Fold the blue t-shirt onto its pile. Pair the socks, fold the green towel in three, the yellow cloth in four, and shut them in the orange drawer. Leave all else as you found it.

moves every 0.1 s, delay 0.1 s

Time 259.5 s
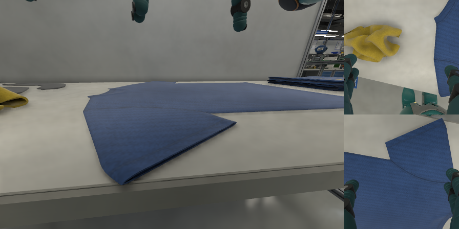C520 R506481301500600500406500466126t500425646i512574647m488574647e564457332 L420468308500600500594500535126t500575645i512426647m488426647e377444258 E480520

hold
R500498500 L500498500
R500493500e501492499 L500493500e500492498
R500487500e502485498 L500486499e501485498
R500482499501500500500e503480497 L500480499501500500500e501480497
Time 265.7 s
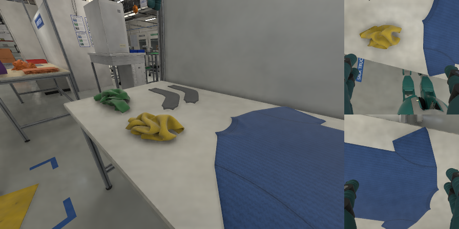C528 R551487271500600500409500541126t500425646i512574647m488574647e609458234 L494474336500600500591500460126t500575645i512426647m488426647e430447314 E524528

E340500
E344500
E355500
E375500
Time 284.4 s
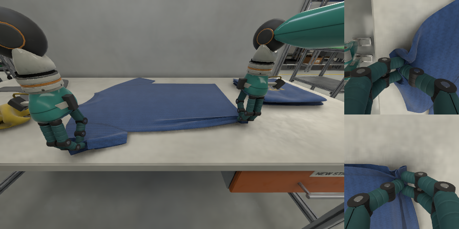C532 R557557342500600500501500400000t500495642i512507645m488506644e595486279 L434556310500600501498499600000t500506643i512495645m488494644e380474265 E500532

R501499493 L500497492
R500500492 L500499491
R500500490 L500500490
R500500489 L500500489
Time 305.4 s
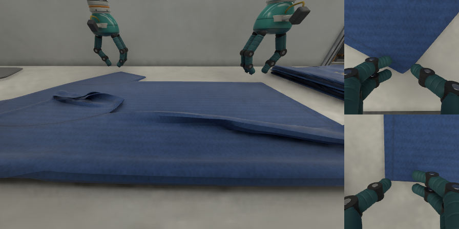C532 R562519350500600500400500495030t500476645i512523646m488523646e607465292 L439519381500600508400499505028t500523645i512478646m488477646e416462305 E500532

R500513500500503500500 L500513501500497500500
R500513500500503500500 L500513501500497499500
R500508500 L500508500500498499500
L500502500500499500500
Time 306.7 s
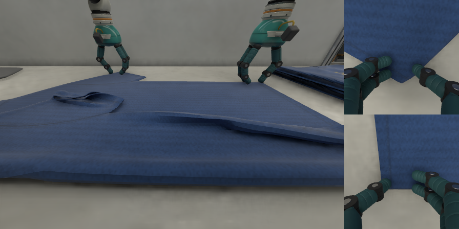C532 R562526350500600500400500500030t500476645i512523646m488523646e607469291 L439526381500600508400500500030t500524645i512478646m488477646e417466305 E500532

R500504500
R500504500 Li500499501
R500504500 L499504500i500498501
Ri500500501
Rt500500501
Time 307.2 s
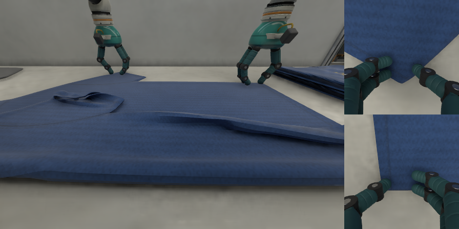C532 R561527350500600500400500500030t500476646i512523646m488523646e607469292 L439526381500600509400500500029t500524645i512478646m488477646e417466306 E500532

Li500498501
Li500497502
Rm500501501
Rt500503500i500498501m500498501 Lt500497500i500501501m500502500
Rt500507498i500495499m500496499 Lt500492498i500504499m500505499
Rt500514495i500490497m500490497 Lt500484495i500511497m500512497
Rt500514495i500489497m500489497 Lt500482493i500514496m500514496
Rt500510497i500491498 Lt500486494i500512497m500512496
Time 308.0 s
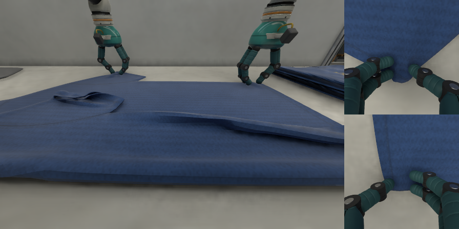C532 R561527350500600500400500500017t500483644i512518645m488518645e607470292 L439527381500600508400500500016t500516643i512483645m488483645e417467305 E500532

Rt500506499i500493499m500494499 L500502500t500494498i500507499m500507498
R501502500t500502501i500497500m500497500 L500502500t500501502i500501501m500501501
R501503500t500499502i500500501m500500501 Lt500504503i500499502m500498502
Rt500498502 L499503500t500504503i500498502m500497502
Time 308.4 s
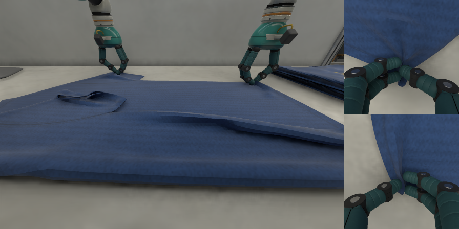C532 R561528350500600500400500500002t500492642i512510644m488511644e607470291 L439527381500600509400500500000t500506641i512492643m488492643e417467305 E500532

R500504500t500497501i500501501m500501501 L499504501t500504503i500497502m500497502
Rt500497501 Lt500504502m500497502
Rt500496502i500502502m500502501 Lt500504502i500496503
Lm500498501
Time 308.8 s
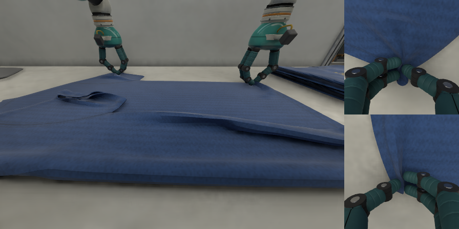C532 R561528350500600500400500500003t500490643i512510644m488511645e607470292 L439527382500600509400500500002t500510643i512491644m488490645e417467306 E500532

Rt500496502i500503502m500503502 Lt500504502i500496502m500497501
R501504500t500495502i500504502m500503502 L500504500t500504502i500495502
Rt500500501i500501501m500500501 Lt500504503i500495503m500497502
Rt500504499i500497499m500497499 Lt500504502m500498501
R500504500t500507498i500495499m500495498 Lt500499500i500499501m500502500
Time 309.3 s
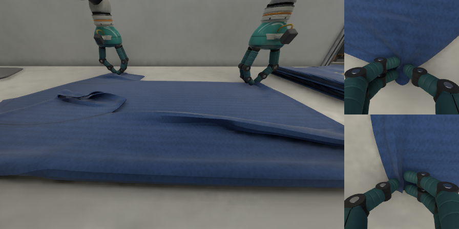C532 R561527350500600500400500500004t500490644i512511645m488511645e607470292 L439527382500600509400500500006t500512644i512490645m488487646e417467306 E500532

Rt500508497i500494498m500494498 Lt500495498i500503499m500506498
R501503501t500513494i500490496m500490496 L499504500t500489495i500507497m500510496
Rt500516491i500486494m500486494 Lt500484492i500512495m500513494
R500503500t500522486i500481491m500482491 Lt500478487i500517492m500518491
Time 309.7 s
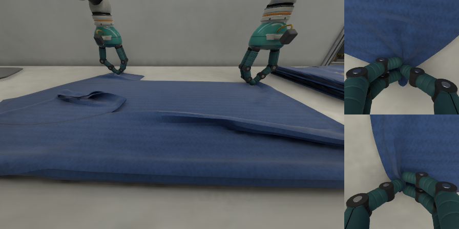C532 R562528350500600500400500500000t500494642i512508644m488508644e607470291 L439527381500600509400500500000t500504641i512493643m488496643e417467305 E500532

R500503500t500522486i500481491m500482491 L499503500t500480488i500518492
Ri500481491m500482491 Li500516493m500515493
R501504500t500522486 L500503501t500483489
Lm500515492
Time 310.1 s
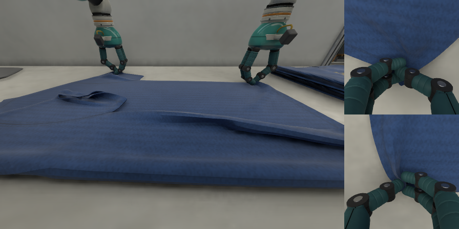C532 R561528350500600500400500500000t500495642i512507644m488507644e606470292 L439527381500600509400500500000t500499639i512498642m488499642e417467305 E500532

L499504500t500483489i500515492m500515492
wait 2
Lm500515492
L499504501
Lt500482488
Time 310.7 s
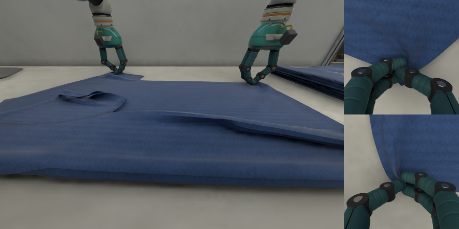C532 R561528350500600500400500500000t500495642i512507644m488507644e606470292 L440527381500600509400500500000t500499640i512499642m488499643e417467306 E500532

hold
Li500516492
hold
Lm500516492
hold
Lm500516491
hold
R500503500 L499504500
R500501500 L499499499
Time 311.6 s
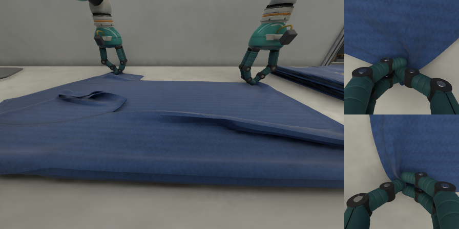C532 R561528350500600500400500500000t500495642i512507644m488507644e606470292 L440527382500600509400500500000t500499640i512499643m488500643e418467306 E500532

R501499499 L499495499
R501497499t500523486 L499491499i500516491
R500496499m500482491 L500488498t500482488m500516491
R500495499 L500487498i500514492
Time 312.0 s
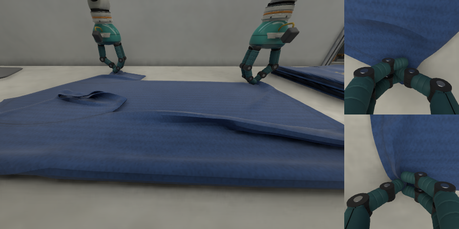C532 R562527350500600500400500500000t500495642i512507644m488507644e607469291 L439524381500600508400500500000t500498640i512501642m488500643e416466305 E500532

R500495499t500523485i500480490 L500488498
R500496499 L501491498
Rm500481490 Lm500517491
hold
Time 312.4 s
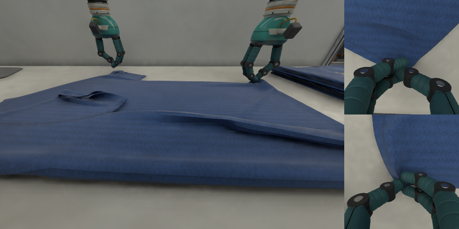C532 R562525349500600500400500500000t500495642i512507644m488507644e607469291 L439520380500600509400500500000t500498640i512501642m488500643e414463305 E500532

R500500500 L500500500
Lt500485491i500511494m500513493
L501500499499500500500t500497499i500501500m500503499
L501501498t500514504i500487504m500488503
L501501498499500500500t500512504i500490504m500491503
L501500498499500500500t500519504i500483504m500485503
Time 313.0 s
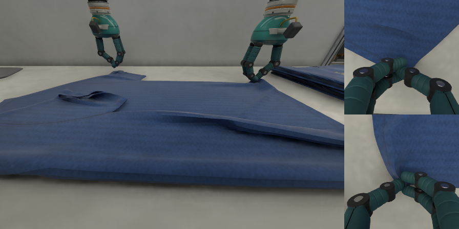C532 R562525349500600500400500500000t500495642i512507644m488507644e607468291 L440520379500600508400500500000t500500641i512498644m488497645e415463305 E500532

L501500499499500500500t500509503i500493502m500495502
L501500499499500500500t500511500i500490500m500490500
L501501498499500500500t500502500i500498499m500498499
L501501498499500500500t500508500i500492500m500492500
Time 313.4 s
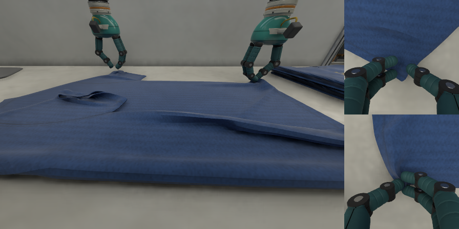C532 R562525349500600500400500500000t500495642i512507644m488507644e607468291 L440520379500600506400500500014t500516645i512485647m488485647e415463305 E500532

L500501499498500500500t500502500i500497500m500497500
L501500499t500507500i500492500m500492500
L501500499499500500500t500501501i500498500m500498500
L500500499499500500500t500506501i500493500m500493500
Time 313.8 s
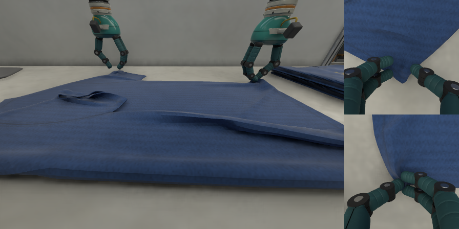C532 R562525349500600500400500500000t500495642i512507644m488507644e607468291 L440520378500600504400500500029t500524645i512478647m488478647e416463305 E500532

L500501499499500500500t500502501i500498500m500498500
L500501499499500500500t500507500i500493500m500493500
L500501498499500500500
L500503498499500500500
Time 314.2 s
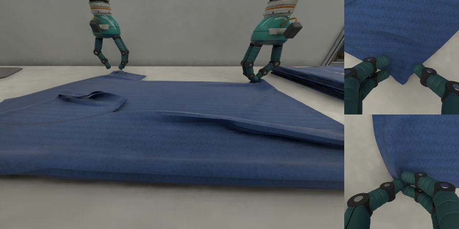C532 R562525349500600500400500500000t500495642i512507644m488507644e607468291 L440520377500600503400500500037t500527646i512474647m488474647e417463305 E500532

L500506499499500500500
L500510499499500500500
L500512499499500500500
L500510499499500500500
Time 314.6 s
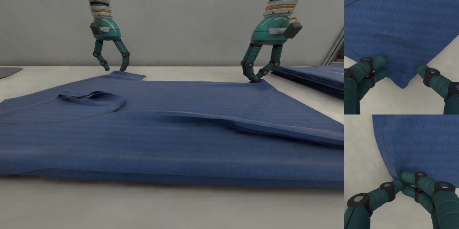C532 R562525349500600500400500500000t500495642i512507644m488507644e607468291 L440523377500600501400500500045t500531646i512470647m488470647e417464305 E500532

hold
hold
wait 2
L500501500
L500503500
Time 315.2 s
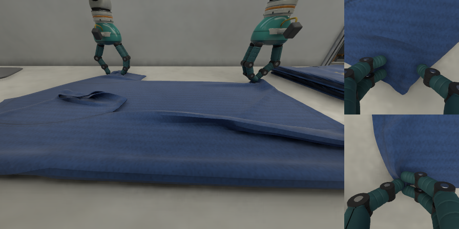C532 R562525349500600500400500500000t500495642i512507644m488507644e607468291 L440525377500600500400500500045t500531646i512469647m488469647e418466306 E500532

L500504500
L500503500
L500503500
L500504500
hold
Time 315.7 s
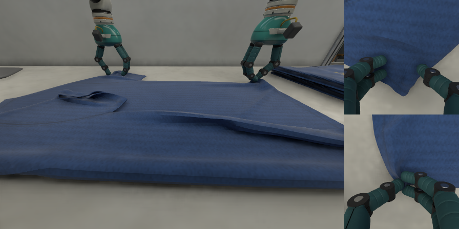C532 R562525349500600500400500500000t500495642i512507644m488507644e607468291 L441526377500600500400500500045t500532646i512470647m488470647e418466306 E500532

hold
Li500499500m500499500
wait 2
Lt500498500i500501500m500501500
Lt500492498i500506499m500506499
Lt500486496i500510498m500511498
Lt500485496i500512498m500512498
Lt500487497i500512498m500511498
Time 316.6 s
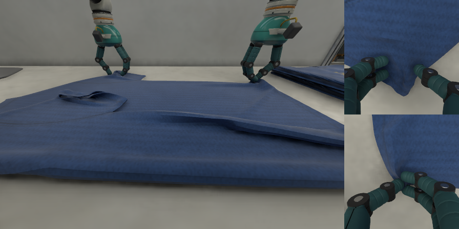C532 R562525349500600500400500500000t500495642i512507644m488507644e607469291 L441527377500600500400500500033t500524644i512474646m488475646e418466306 E500532

L499503500t500493499i500508499
Lt500498501i500504500m500503500
L500503500t500502502i500501501m500500501
Lt500503503i500499502m500499502
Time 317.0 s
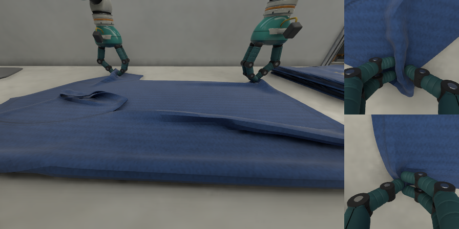C532 R562525349500600500400500500000t500495642i512507644m488507644e607468291 L441527377500600500400500500012t500513642i512484644m488485644e418467306 E500532

L499504500t500504502m500498502
hold
L499504500t500505501i500497501m500496501
Lt500507502i500494502m500494502
Lt500508502i500493502m500493502
Lt500508502i500493502m500493502
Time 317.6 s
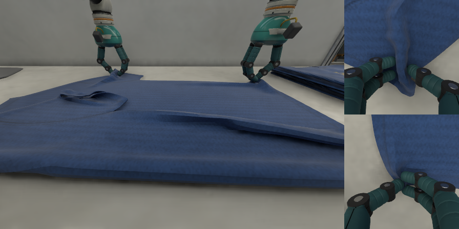C532 R562525349500600500400500500000t500495642i512507644m488507644e607469291 L441527377500600500400500500017t500517644i512483645m488483645e418466306 E500532

Lt500507501i500493501m500493501
L499504500t500506501i500494501m500494501
Lt500505501i500495501m500494501
L500504500t500501501i500499501m500499501
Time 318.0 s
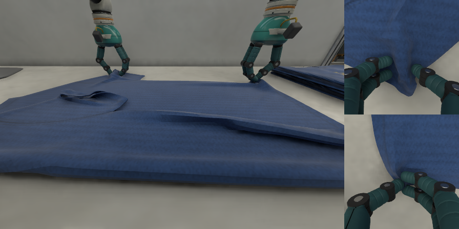C532 R562525349500600500400500500000t500495642i512507644m488507644e607469291 L440526377500600500400500500030t500524645i512477646m488477646e418466306 E500532

Lt500491498i500507499m500507499
Lt500481494i500515496m500515496
L500503500t500475489i500519493m500519493
L499502500t500481492i500516495m500516495
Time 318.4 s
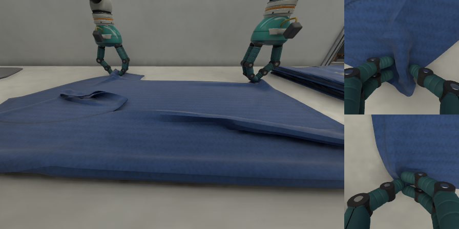C532 R562525349500600500400500500000t500495642i512507644m488507644e607468291 L441527377500600500400500500016t500516643i512483645m488483645e418466306 E500532

L499502500t500492498i500509498m500508498
Lt500497500i500504500m500504500
L500503500t500500501i500502500m500502500
Lt500502502i500501501m500500501
Lt500503502i500499501m500499501
L499504500
Lt500503502i500498502m500497502
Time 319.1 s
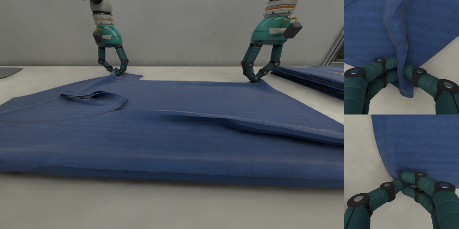C532 R562525349500600500400500500000t500495642i512507644m488507644e607468291 L441527377500600500400500500004t500510643i512489644m488490645e418467306 E500532

Lt500505502i500496502m500496502
Lt500499501i500500501m500500501
L500504500t500493498i500504499m500505499
Lt500492497i500506498m500506498
Lt500489495i500509497m500509497
Lt500486494i500511496m500511496
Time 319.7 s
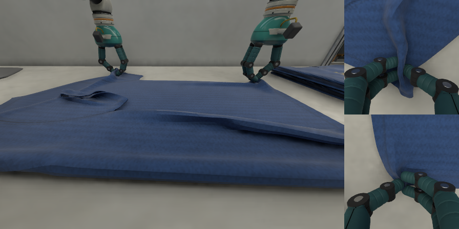C532 R562525349500600500400500500000t500495642i512507644m488507644e607469291 L441527377500600500400500500001t500508643i512490645m488491645e418466306 E500532

Lt500481490i500515494m500515494
Lt500476485i500520490m500520490
Lt500475484i500521490
Lm500520490
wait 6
R500495500 L499493498
R500490499 L499482495
R500488497 L499475494
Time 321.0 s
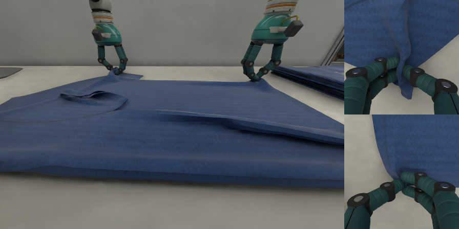C532 R562523349500600500400500500000t500495642i512507644m488507644e607467291 L440523376500600500400500500000t500508643i512491645m488492645e416465305 E500532

R500489496 L500475493
R500490497 L500477492499500501500
R500491497 L500479491
R500492496 L500481490
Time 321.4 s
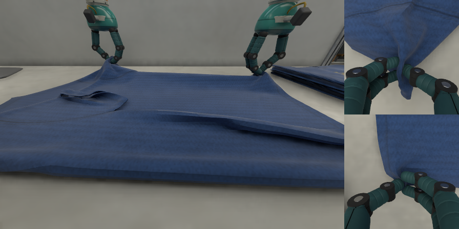C532 R562519348500600500400500500000t500495642i512507644m488507644e608466290 L440514373499600500400499500000t500508643i512491645m488492645e413461304 E500532

R500493495 L499483489
R500494495 L499484487
R500494495 L499485485
R500494494 L500486484
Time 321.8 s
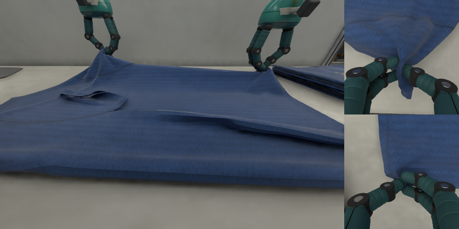C532 R562516346500600500400500500000t500495642i512507644m488507644e609465290 L440507367499600500400499500000t500508643i512491645m488492645e407457302 E500532

R500494493 L500487484
R500495493 L499488483
R500496493 L499489483
R501496493 L499490482
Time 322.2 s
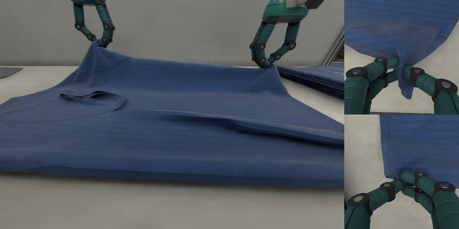C532 R561513343500600500400500500000t500495642i512507644m488507644e611463288 L440501360499600500400499500000t500508643i512491645m488492645e401454299 E500532

R501496493 L500491481
R500497492 L499491480
R499497492 L499491480
R500497492 L499493479500500499500
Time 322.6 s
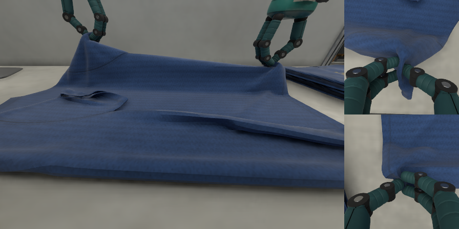C532 R562511339500600500400500500000t500495642i512507644m488507644e613462286 L440497350499600500400499500000t500508643i512491645m488492645e394452294 E500532

R500497491 L499494479
R500498491 L499495479
R500499492 L499497478
R500500492 L499499478
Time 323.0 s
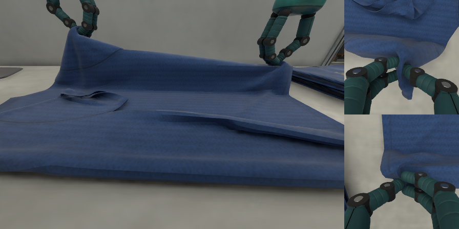C532 R562510335500600500400500500000t500495642i512507644m488507644e614462285 L440495342500600500400500500000t500508643i512491645m488492645e389451291 E500532

R500500492 L499500479
R500501492 L499501479
R500502491 L499502478
R500502491 L499502478
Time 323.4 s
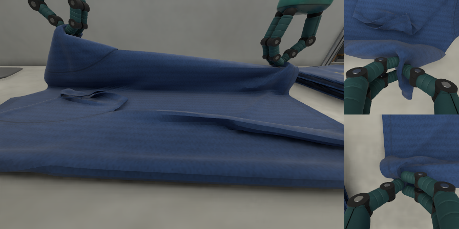C532 R562511332500600500400500500000t500495642i512507644m488507644e616461283 L439495332500600500400500500000t500508643i512491645m488492645e384450286 E500532

R500501492 L499502479
R500501492 L499503480
R500502492 L499504481
R500503493 L499505481
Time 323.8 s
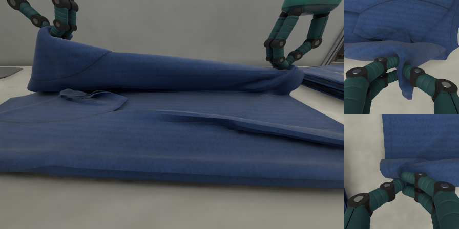C532 R562511328500600500400500500000t500495642i512507644m488507644e618461281 L439496323499600500400499500000t500508643i512491645m488492645e379450282 E500532

R500503494 L500506482
R501504494 L499507483
R500505493 L499509484
R500505493 L499511484e494498492
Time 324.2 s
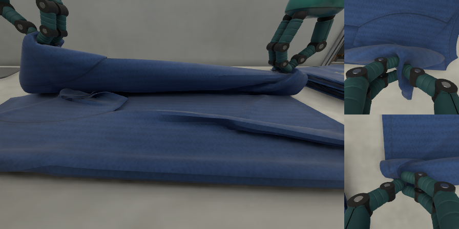C532 R562513325500600500400500500000t500495642i512507644m488507644e619461280 L439499315499600500400499500000t500508643i512491645m488492645e376450278 E500532

R500505494 L499512485
R500506495 L500513486
R500507496 L500514488
R501508496e501498498 L499515489
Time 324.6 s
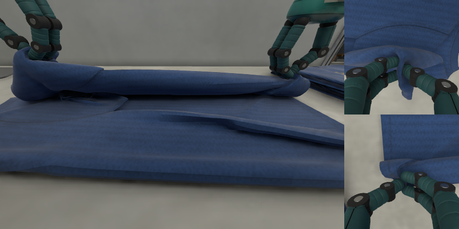C532 R562515323500600500400500500000t500495642i512507644m488507644e620462278 L439505309499600500400499500000t500508643i512491645m488492645e374450274 E500532

R501508496 L499516490
R500508497 L500519491
R500510497 L500522492
R500511497 L500523493
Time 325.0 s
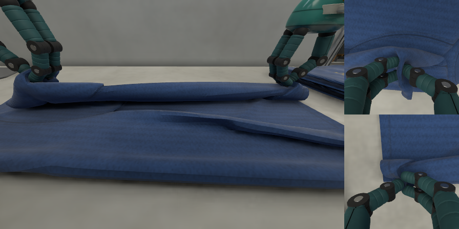C532 R562519321500600500400500500000t500495642i512507644m488507644e621462277 L439513304499600500400499500000t500508643i512491645m488492645e372452273 E500532

R500511497 L499522494
L499514497
R500502500 L500505499
hold
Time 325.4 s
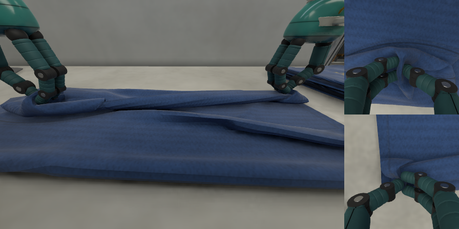C532 R562523320500600500400500500000t500495642i512507644m488507644e621464277 L438520303499600500400499500000t500508643i512491645m488492645e371456272 E500532

hold
hold
R500497502502500500500 L500491507
R501494504504500500500 L500482514502500500500
R501492506505500500500 L501479517
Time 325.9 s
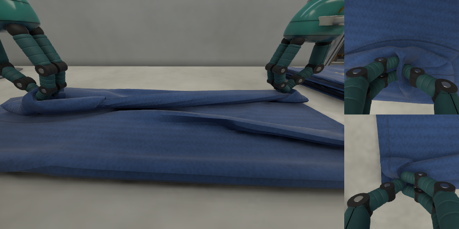C532 R562522321500600502400500500000t500495642i512507644m488507644e621463277 L438518305499600500400499500000t500508643i512491645m488492645e372456272 E500532

R500492506505500500500 L501480516502500500500
R500493506505500500500 L501481516503500500500
R501493506505500500500 L500482517503500500500
R501493506504500501500 L501483517
